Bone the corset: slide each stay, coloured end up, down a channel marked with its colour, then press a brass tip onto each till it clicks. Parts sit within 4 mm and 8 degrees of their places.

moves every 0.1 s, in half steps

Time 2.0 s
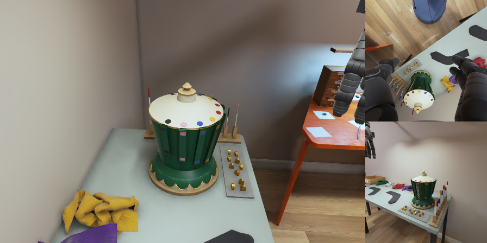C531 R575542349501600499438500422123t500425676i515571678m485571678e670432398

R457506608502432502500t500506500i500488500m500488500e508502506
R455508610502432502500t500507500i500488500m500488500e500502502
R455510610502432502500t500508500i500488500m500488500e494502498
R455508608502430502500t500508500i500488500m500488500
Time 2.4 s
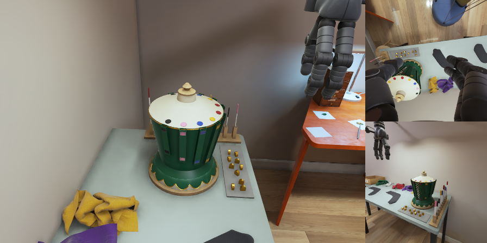C531 R566545372501600499482499402101t500433677i515557678m485557678e671432398

R455506608504430502500t500509500i500488500m500488500
R455506610504430502500t500509500i500488500m500488500e473500489
R457506604504438502500t500509500i500488500m500488500e469500486
R462506592504448502500t500510500i500488500m500488500e469504488
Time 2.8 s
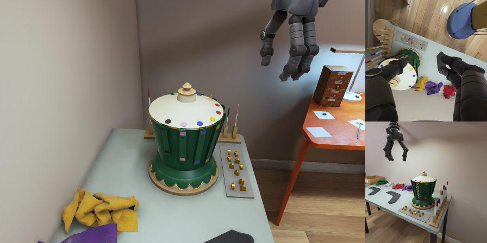C531 R558546393501600499524499403079t500443677i515544678m485544678e666432396

R468504577502464502500t500509500i500488500m500488500e470508495
R475502563502478500500t500511500i500488500m500488500
R480502545502488500500t500512500i500488500m500488500
R487502527t500512500i500488500m500488500
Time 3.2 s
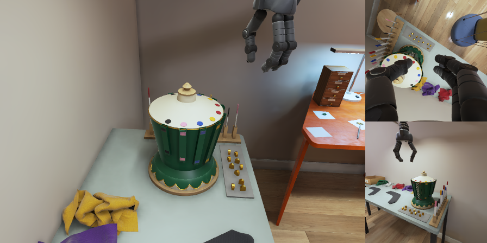C531 R552547407501600499543499410052t500455677i515530678m485530678e660433395

R491500512t500512500i500488500m500488500
Rt500512500i500495500m500495500
Rt500512500i500495500m500495500
R500496496t500512500i500496500m500496500
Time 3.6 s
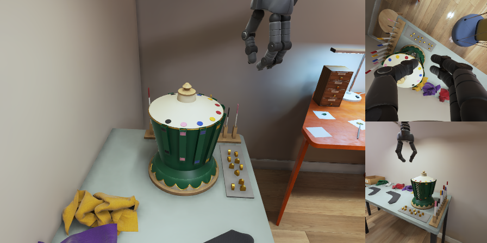C531 R551548409501600500543499410025t500472677i515520678m485520678e660434395

Rt500506500i500499500m500499500
Rt500511496i500489497m500489497
Rt500505500i500499500m500499500
R498496494t500509497i500493498m500493498
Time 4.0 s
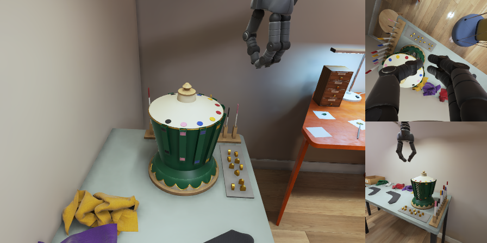C531 R551548409501600500543499410009t500482675i515514677m485514677e660434395

R498496492t500497502i500504501m500504501
Rt500499501
hold
hold
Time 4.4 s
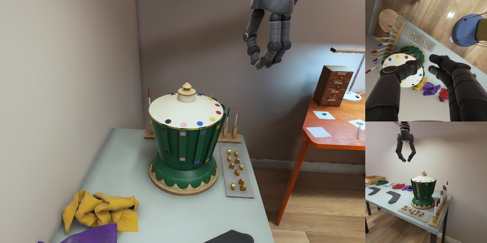C531 R551547409501600500543500410013t500481676i515516678m485517678e660434394

B501499501
B505496504
B513491509
B522485515
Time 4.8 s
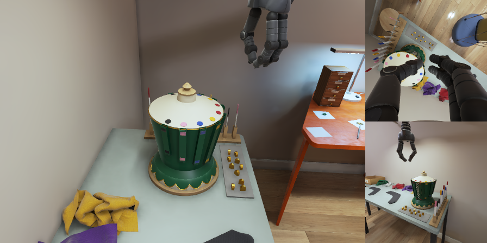C531 R549547410500600500545500411013t500482676i515517678m485517678e658434397

R498502504500500500500 B530480521
B537475525
B542472529
B545470531
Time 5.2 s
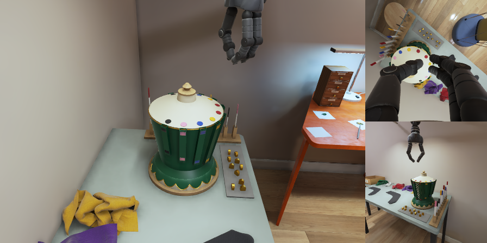C531 R535548420500600500551500414013t500482676i515517678m485517678e646434414

B547469533
B548468533
B547469532
B543471530
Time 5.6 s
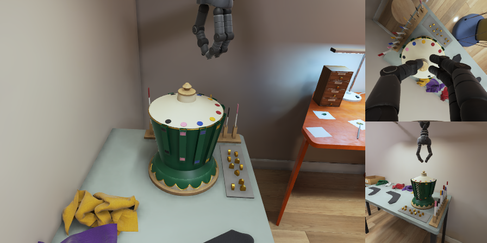C531 R517548430500600500559500419013t500482676i515517678m485517678e629434433

B538474527
B532478523
B525483517
B517488512
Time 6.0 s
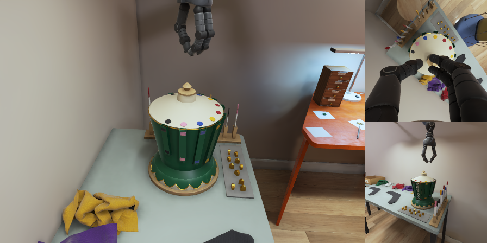C531 R506548435501600500564500423013t500482676i515517678m485517678e616433446

B508494506
hold
hold
hold
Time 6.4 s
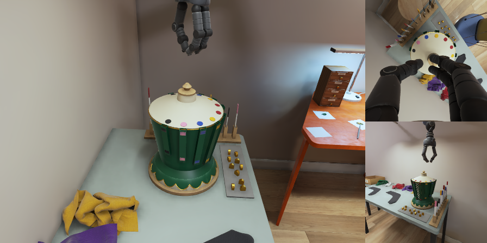C531 R505547434500600500565500424013t500482676i515517678m485517678e614433449

hold
R499510512
R501522524
R504536542500500498500
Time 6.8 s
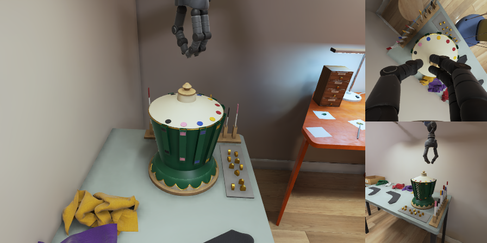C531 R505551439501600500564500424013t500482676i515517678m485517678e613435450

R505550556500500496500
R505562572500500494500e478562543
R504572584500500492500e472570543
R504578588500500492500
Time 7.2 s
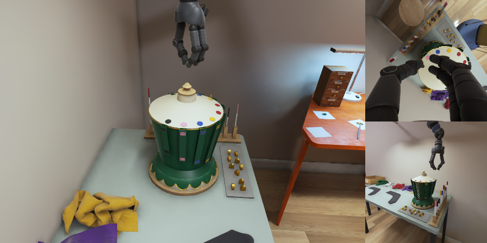C531 R506562453505600499564496424013t500482676i515517678m485517678e610445457

R502578582500500492500e465570528
R501574568502500492500e466578530
R501572552502500494500e467570524
R500564532e473552515
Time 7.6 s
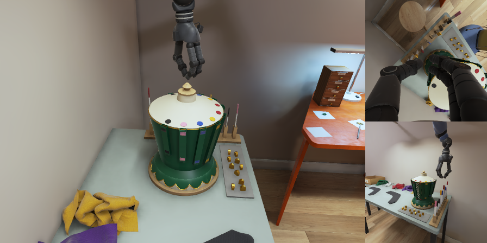C531 R506579468511599499564492424013t500482676i515517678m485517678e604459463

R499552516
R500536502
R502522498
R502510496500500500500
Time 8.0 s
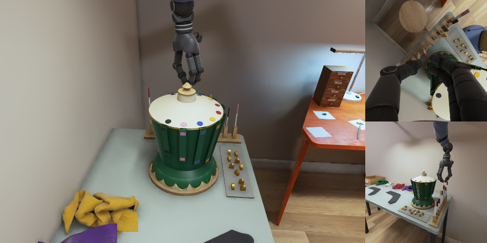C531 R506589471511599499564493424013t500482676i515517678m485517678e602464465

hold
hold
R500496498
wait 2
R502510498
R504524498
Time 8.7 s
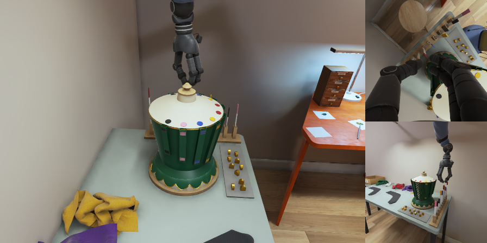C531 R506589471511599499564492424013t500482676i515517678m485517678e602465466

R504536498
R502536498502500500500e489538512
R500530496e491542516
R500518496e493536514
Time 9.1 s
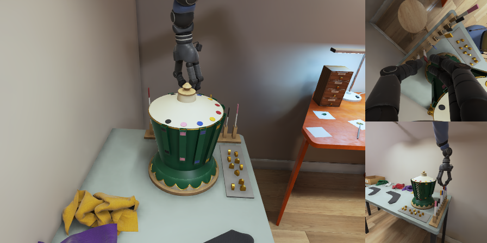C531 R507597471511599500564493424013t500482676i515517678m485517678e601471468

R502506498
hold
hold
Rt500504500i500496500m500496500
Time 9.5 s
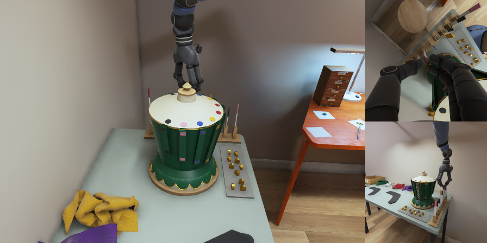C531 R507598471511599500564493424013t500482676i515517678m485517678e601472469

hold
Rt500504500i500495500m500495500
R500498496t500504500i500495500m500495500
Rt500504500i500495500m500495500
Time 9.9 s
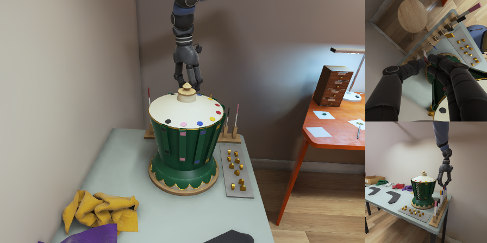C531 R507598471511599500564493424003t500486676i515512678m485512678e601473469

Rt500504500i500495500m500495500
Rt500504500i500496500m500496500
Rt500502499i500498499m500498499
Rt500506498i500495498m500496498
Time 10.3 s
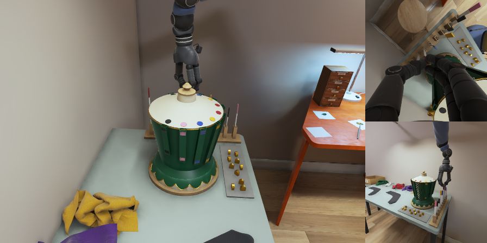C531 R507598471511599500564493424000t500490676i515508678m485507678e601473469

Rt500509496i500493497m500494497
hold
R500494498i500493497m500495498
R500480498
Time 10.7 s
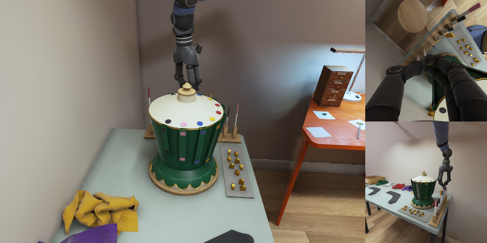C531 R507598471511599500564493424000t500492675i515507678m485505677e601472469

R500460496
R500432496
R502410496
R502388494500502500500
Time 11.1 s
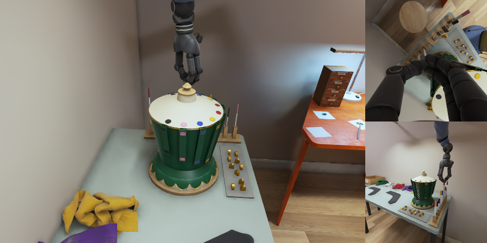C531 R507586471511599500564493424000t500492675i515507678m485505676e604466468

R506376490
R513372483502504502500e523434475
R522376469502508504500e537432480
R536384456502510504500
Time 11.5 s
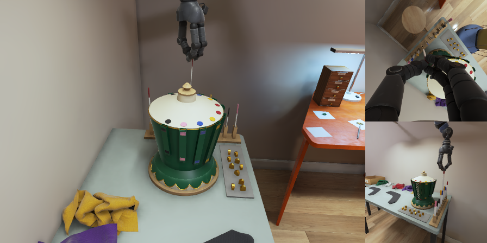C531 R509560468508600500562495421000t500492675i515507678m485505676e611451464

R547394444502510506500i500493497
R555404433502512506500
R560414423500512506500e570450503
R558426413500512506500e569438485
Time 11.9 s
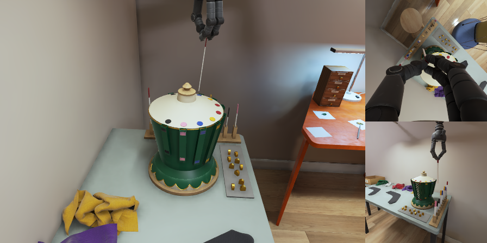C531 R520540455503600501555499417000t500492675i515507677m485505676e626439464

R557434407500512506500e565440479
R555444397500512506500e561440471
R555454391500512506500e555452479
R551464388500510506500e542472492
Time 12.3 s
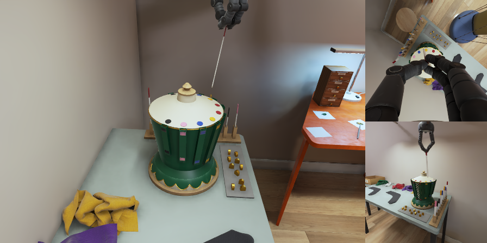C531 R531528435498600503548504412000t500492675i515507677m485505676e640426459

R547476388498510506500e530488501
R541496396498508504500e514496505
R533512405498506502500e500504504
R520530427498504502500e488514509
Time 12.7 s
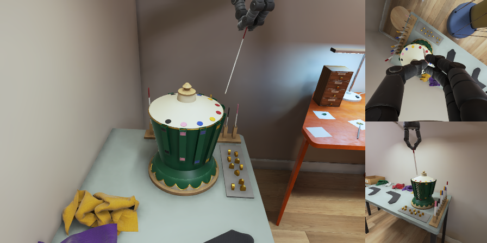C531 R540527414494600503542506410000t500492675i515507677m485505676e644423458

R508542448e481520513
R503538472
R498528490
R500514496
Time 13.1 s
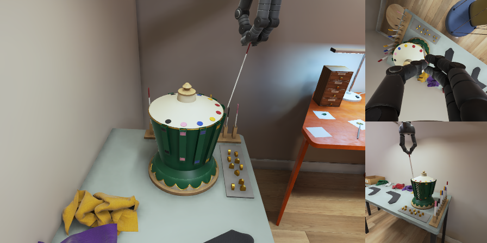C531 R541534408493600503542505409000t500492675i515507677m485505676e641426459

R500504496
hold
hold
Rt500506497
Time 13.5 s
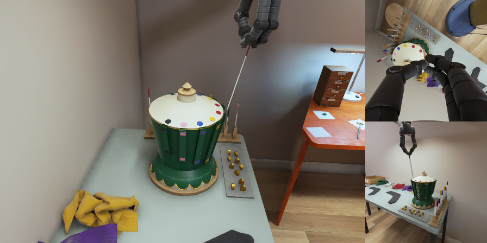C531 R541535408493600502542505409000t500492675i515507677m485505676e640427460

hold
hold
hold
hold
R500506500
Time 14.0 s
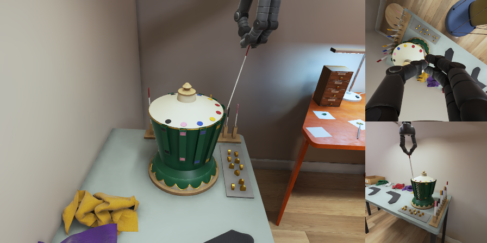C531 R541535408493600502542505409000t500492675i515507677m485505676e640427460

R498516502500498500500i500492497
R496522504
R496522502500498500500
R496522498i500493497
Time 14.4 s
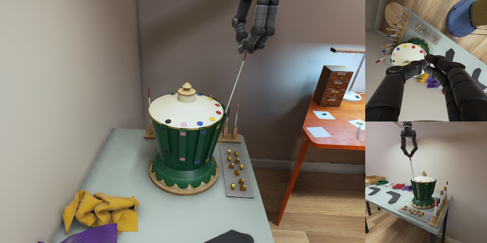C531 R540539409493600502542505410000t500492675i515507677m485505676e639429461

R496524496
R494534498e486518509
R492546500e479522511
R488564499e471532517
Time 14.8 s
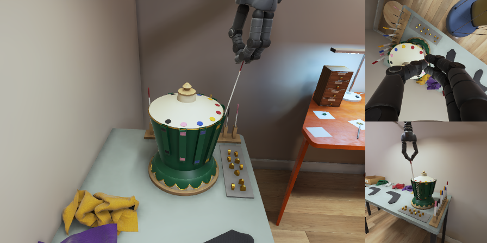C531 R539547409494600502543505410000t500492675i515507677m485505676e635432463

R486578501e463544522
R486586501e459550522
R486588501e461550522
R488588501e459550520
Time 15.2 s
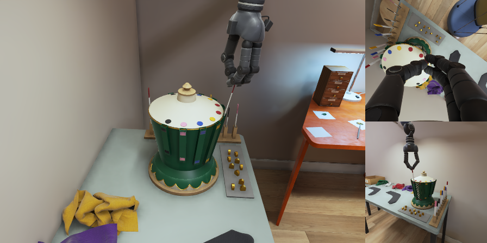C531 R536562410494600502543504410000t500492675i515507677m485505676e626441466

R488584499e461550518
R488574499e465546514
R490562500e471542513
R492542500e481532511
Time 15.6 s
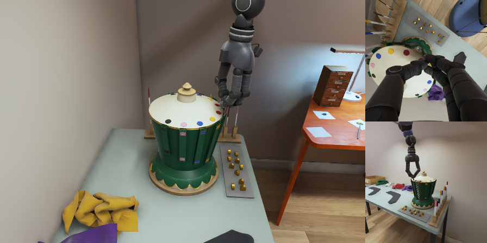C531 R533581411494600502543504410000t500492675i515507677m485505676e618450468

R496526498e490522510
R498512498e496512508
hold
hold
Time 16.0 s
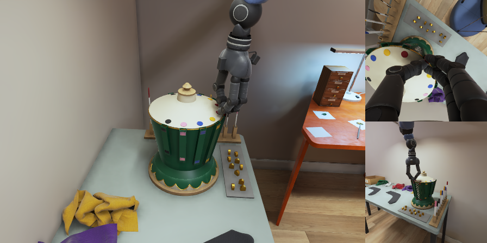C531 R532585411493600502543505410000t500492675i515507677m485505676e617452469

hold
R500498496504482500500t500505498i500495498m500497499
R500500494506466498500t500502499i500498499m500499499
R502498492506468498500t500499500i500501500m500501500
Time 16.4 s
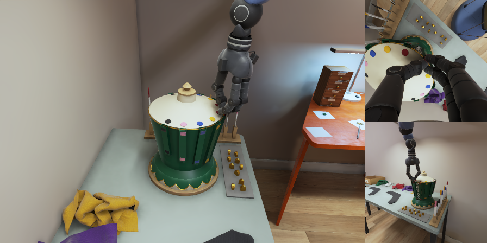C531 R533585411493600503550506414000t500492675i515507678m485505677e616452467

R502494494502482500500t500498500i500502500m500502500
R504480496t500497500i500503500m500503500
R506462498500500500500t500496500i500504500m500505500e516478495
R502444502500504500500t500491501i500508500m500509501
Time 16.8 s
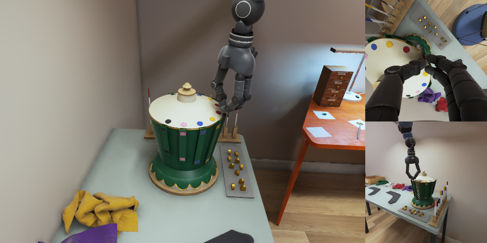C531 R533583411493600503560507420000t500489676i515509678m485507676e618449467

R493434512500512500500t500493501m500508501
R476436537498532500500m500506501
R459444560496554502500e518498509
R451460570494574502500e507510512
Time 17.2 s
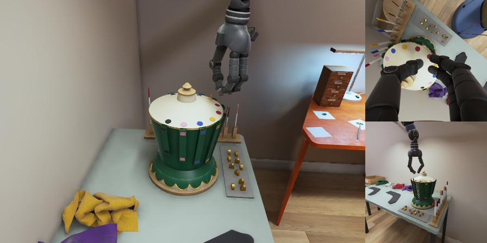C531 R529569418493600503541506409012t500482677i515517678m485516678e623445467

R451472566494584502500e495522514
R449484562496588502500m500501500e485530513
R447490558496588504500e481534513
R445496555496588504500e475538513
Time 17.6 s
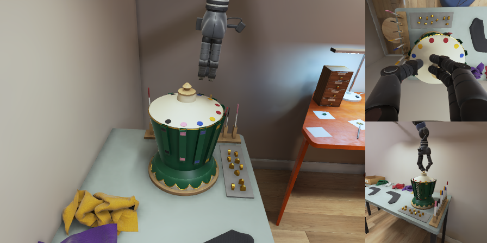C531 R518565432494600503479501402012t500482677i515517678m485517678e621450469

R445504555494586504500e469542511
R443510553494586502500e466546508
R443514553494588502500e462548506
R441514551496588504500e460548504
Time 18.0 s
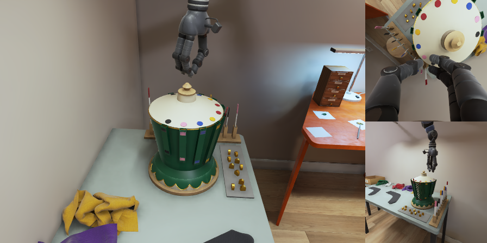C531 R506568445494600501425497434012t500482677i515517678m485517678e614458471

R443514551496586504500e461526488
R441514551496588502500e457524482
R442512549496588502500e453538486
R442516549494588502500e451542488
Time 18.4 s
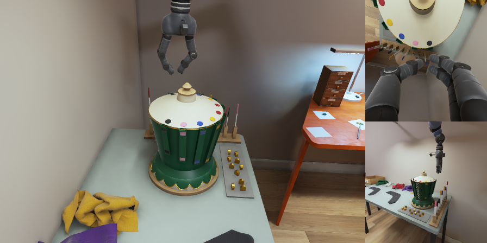C531 R494571456494600501400495492012t500482677i515517678m485517678e606464468

R439518551494588502500e449534478
R437516551496586502500e443540473
R438518547496584502500e441556475
R438530549496576502500e437570475
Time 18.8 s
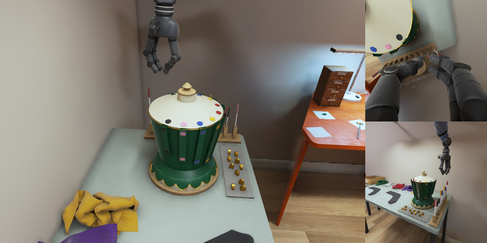C531 R481575467495600500415496552012t500482677i515517678m485517678e595472463

R442540547498560502500e437570471
R456548536500538502500
R473548519502520502500
R490538508
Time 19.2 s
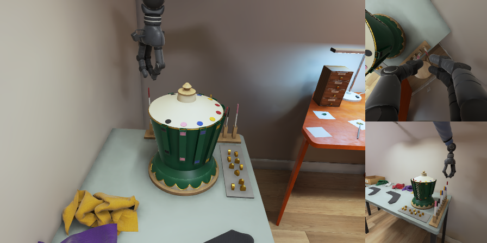C531 R471585476494600500436497576012t500482677i515517678m485517678e585484459

R498524500
R502510496
R502504494500500500500
hold
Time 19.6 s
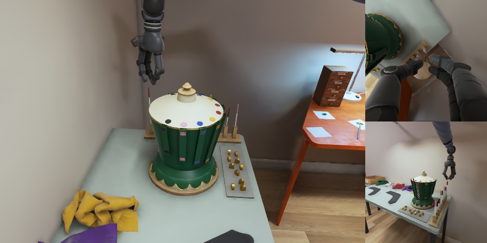C531 R471589476494600500436496577012t500482677i515517678m485517678e584486460

hold
hold
R500496496
R500498496
R498510496
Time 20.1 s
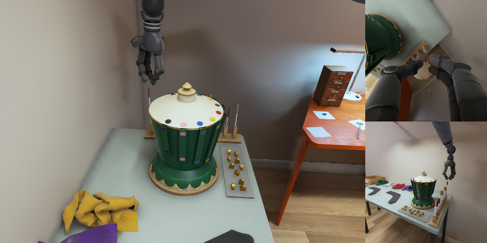C531 R470589476494600500436496577012t500482677i515517678m485517678e584487459

R494522494
R494534494
R498538496
R502532498
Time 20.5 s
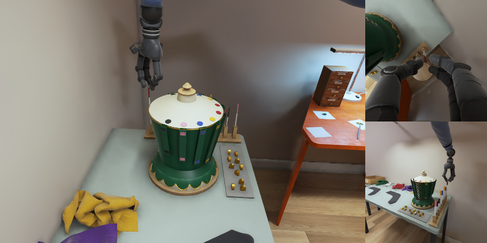C531 R469596475494600500436496577012t500482677i515517678m485517678e583491459

R502520498
hold
hold
hold
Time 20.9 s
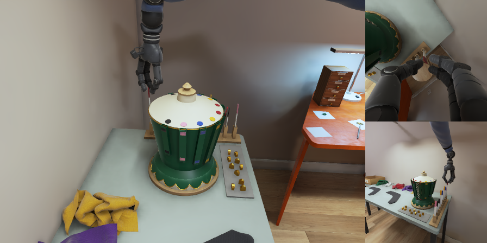C531 R469598476494600500436496577012t500482677i515517678m485517678e583493460

R502498496t500505500i500496500m500496500
hold
Rt500505500i500496500m500496500
Rt500505500i500495500m500496500
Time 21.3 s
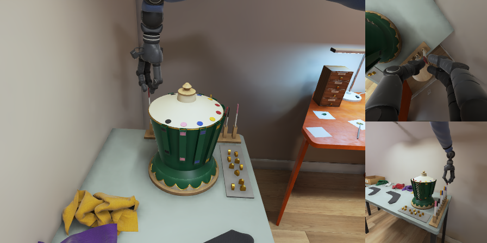C531 R470599476494600500436496577003t500487677i515513678m485513678e583493460

Rt500505500m500496500
Rt500504500i500495500m500496500
Ri500496500m500496500
Rt500503499i500498500m500499500
Rt500506497i500497498m500497498
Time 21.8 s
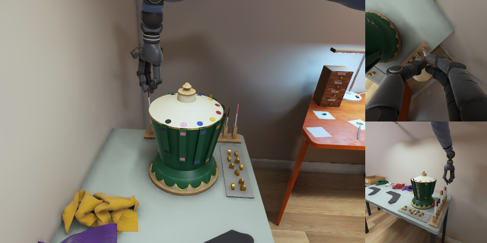C531 R470599476494600500436496577000t500491677i515509678m485508678e583493460

Rt500509496i500494497m500495498
Ri500493497m500495498
R500488496i500493497
R500472496t500507497i500492497m500496498e495490488
